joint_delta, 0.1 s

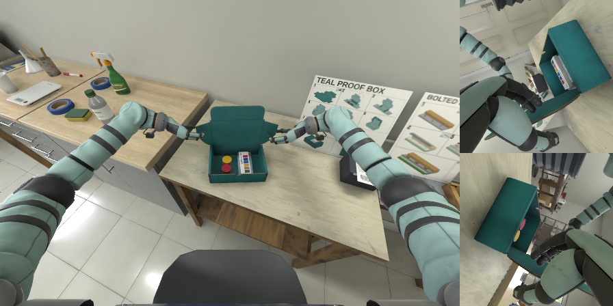R joints 46 41 -30 62 146 -91 -127, 567 -175 124, 58 64 -51, -74 67 1, 42, tips 13 12 105, 18 66 105, 4 67 105. L joints 47 43 -35 76 140 -75 -122, 558 124 154, 61 -61 -50, 71 71 0, 42, tips 13 -12 105, 18 -66 105, 3 -67 105. Torso joints 310. Base. Head 0 48. Camera 106 0 592, 62 0 -78, 0 -100 0

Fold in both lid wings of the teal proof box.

R500486496524473530510499t500502500i500498500m500498500 L508483492509474524512499t500499500i500501500m500502500 B500500500 E501500
